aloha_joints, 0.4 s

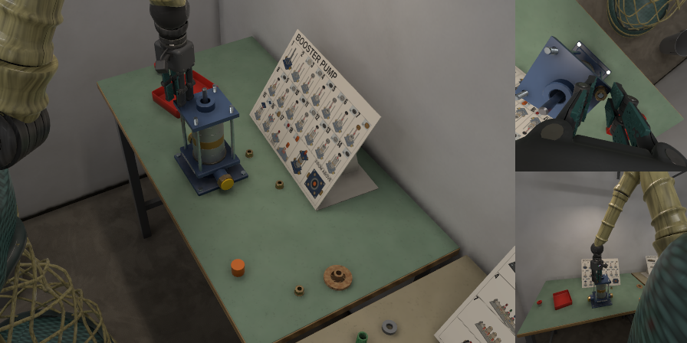R joints 161 19 -18 135 -29 -24 27, 479 -402 244, -1 0 -100, 40 92 0, 27. Torso joints 706. Base. Camera -584 -813 1112, 69 14 -71, 20 -98 0
[2.808, 0.330, -0.309, 2.359, -0.499, -0.415, 0.471, 0.24, 0.706, 0.000, 0.000, 0.000]

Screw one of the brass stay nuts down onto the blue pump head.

[2.851, 0.464, -0.251, 2.359, -0.800, -0.510, 0.022, 0.24, 0.704, 0.000, 0.000, 0.000]
